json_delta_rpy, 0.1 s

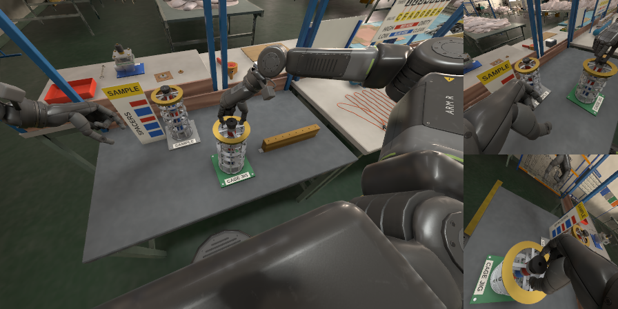R 446 -177 300, 0 -1 -100, 38 93 -1, 30, tips 15 16 125, 15 78 126, 7 44 74, -10 40 66, -22 39 59. L 483 182 341, -25 -44 -87, -87 50 0, 28, tips 15 -17 124, 15 -77 125, 6 -44 74, -10 -40 66, -22 -39 60. Base. Head -21 54. Camera 65 -26 682, 53 -21 -82, -36 -93 0

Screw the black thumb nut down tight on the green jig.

{"right": {"position": {"x": -0.1, "y": -0.7, "z": 0.5}, "rotation": {"roll": -0.1, "pitch": 0.0, "yaw": 10.3}}}
